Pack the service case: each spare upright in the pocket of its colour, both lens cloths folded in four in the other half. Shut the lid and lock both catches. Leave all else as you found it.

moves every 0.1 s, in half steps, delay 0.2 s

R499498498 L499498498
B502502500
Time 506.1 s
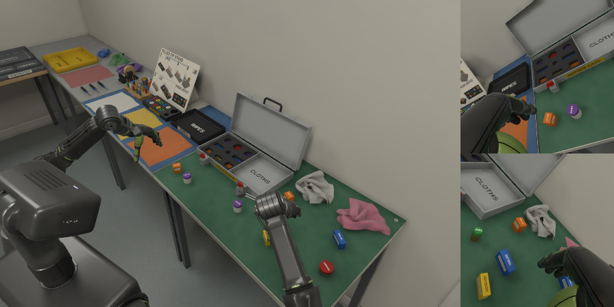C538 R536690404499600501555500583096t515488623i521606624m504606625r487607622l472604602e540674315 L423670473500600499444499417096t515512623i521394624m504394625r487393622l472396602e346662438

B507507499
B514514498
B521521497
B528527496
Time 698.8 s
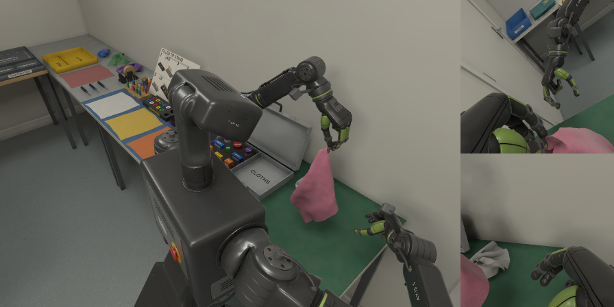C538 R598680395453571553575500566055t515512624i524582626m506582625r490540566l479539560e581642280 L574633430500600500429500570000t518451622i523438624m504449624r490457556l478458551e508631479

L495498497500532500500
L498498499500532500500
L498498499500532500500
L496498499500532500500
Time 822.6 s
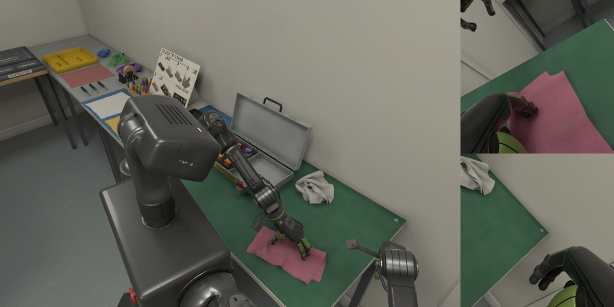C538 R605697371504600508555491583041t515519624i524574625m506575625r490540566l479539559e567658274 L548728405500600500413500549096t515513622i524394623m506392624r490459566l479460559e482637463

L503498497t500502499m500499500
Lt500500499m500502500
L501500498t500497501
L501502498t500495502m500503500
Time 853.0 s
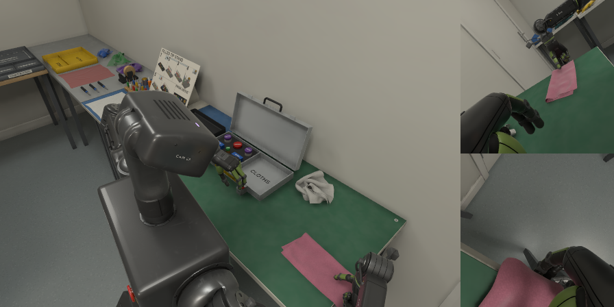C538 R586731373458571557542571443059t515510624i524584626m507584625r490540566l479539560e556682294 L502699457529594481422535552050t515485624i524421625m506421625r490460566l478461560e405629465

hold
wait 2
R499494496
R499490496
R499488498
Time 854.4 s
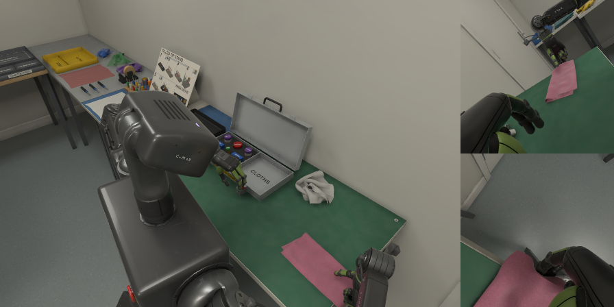C538 R586726373458570557542571443059t515510624i524584626m507584625r490540566l479539560e556681294 L502699457529594481422535552050t515485624i524421625m506421625r490460566l478461560e405629465

R499486498
R499486498
R499486496
R499488496
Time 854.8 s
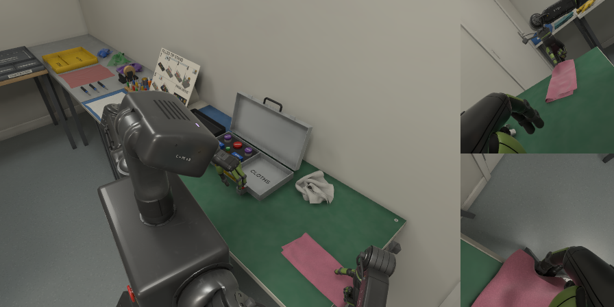C538 R585724373458570557542571443059t515510624i524584626m507584625r490540566l479539560e557681294 L502699457529594481422535552050t515485624i524421625m506421625r490460566l478461560e405629465

R499490498
R499492498
hold
hold
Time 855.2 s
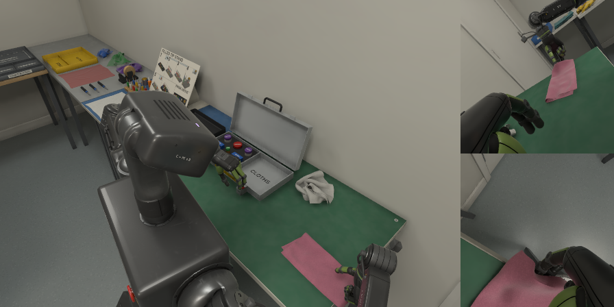C538 R586722373458570557542571443059t515510624i524584626m507584625r490540566l479539560e557680294 L502699457529594481422535552050t515485624i524421625m506421625r490460566l478461560e405629465

Rt500503500i500499500m500499500
Rt500507500i500495500m500495500
R501500496
Rt500505500i500495500m500495500
R501502496t500504500i500495500m500495500
Ri500495500m500495500
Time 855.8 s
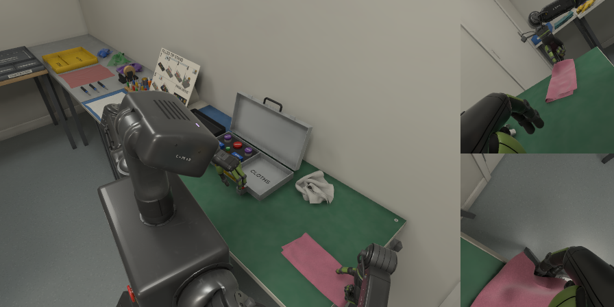C538 R586722373458570557542571443052t515514624i524581626m507581625r490540566l479539560e557680294 L502699457529594481422535552050t515485624i524421625m506421625r490460566l478461560e405629465

R501502496t500503500i500495500m500495500
Rt500503500i500495500m500495500
R501500496t500504500i500495500m500495500
R501500498t500504500i500494500m500495500
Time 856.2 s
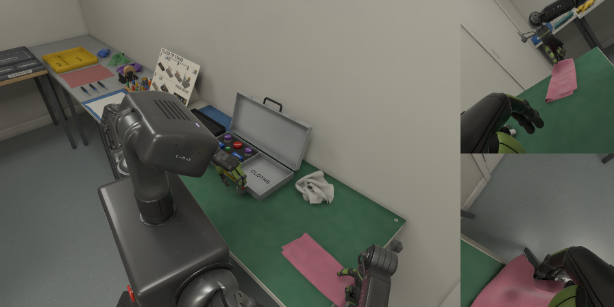C538 R586722373458570557542571443040t515519624i524574626m507574625r490540566l479539560e557680293 L502699457529594481422535552050t515485624i524421625m506421625r490460566l478461560e405629465

R501502496t500504500i500494500m500495500
Rt500504500i500494500m500495500
R501500496499500498500t500504500i500494500m500495500
R501500498t500504500i500494500m500495500
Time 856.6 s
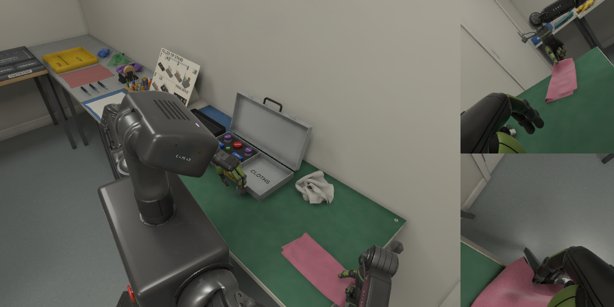C538 R586723372458570557542571443030t515523624i524568626m507568625r490540566l479539560e557680293 L502699457529594481422535552050t515485624i524421625m506421625r490460566l478461560e405629465

R501500496t500504500i500494500m500495500
R501502496t500504500i500494500m500495500
Rt500505500i500494500m500495500
R501500496t500505500i500494500m500495500
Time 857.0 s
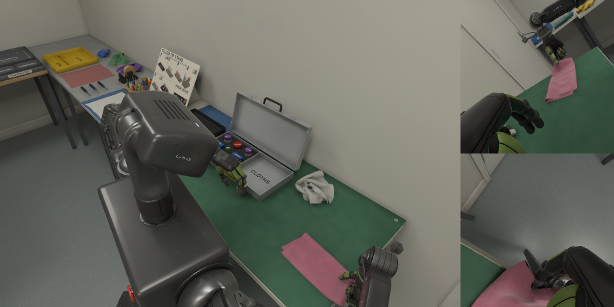C538 R587723372458571557542571443017t515528624i524559626m507561625r490540566l479539560e557680293 L502699457529594481422535552050t515485624i524421625m506421625r490460566l478461560e405629465

R501500496t500505500i500493499m500495500
Rt499505500i500493499m500495500
R501500498t499505500m500494500
R501500498t500506500m500494500
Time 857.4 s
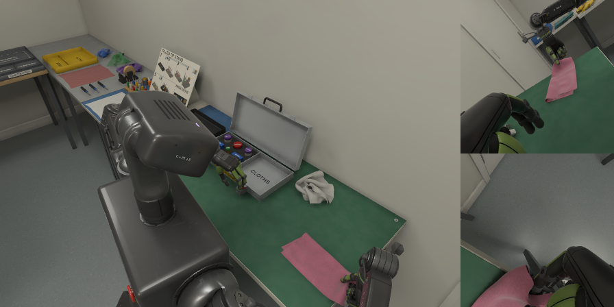C538 R587724372458571557542571443004t516534624i524552626m507554625r490540566l479539560e557680293 L502699457529594481422535552050t515485624i524421625m506421625r490460566l478461560e405629465

Rt501507499
Rt501511497i498496498m499495497
Rt503523492i496490496m498489494r500500498l500501498
Rt504533485i495486493m497484490r500500497l501500497
